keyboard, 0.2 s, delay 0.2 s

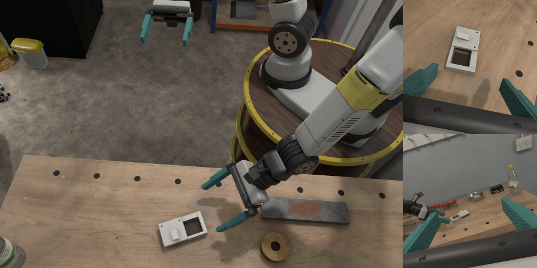R -89 598 724, -13 7 -99, -99 5 13, 110. L 57 789 297, -68 70 -22, -31 0 95, 110. Camera 846, 2 83 55, 100 -3 0

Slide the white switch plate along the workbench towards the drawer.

L> a20 f13 s9
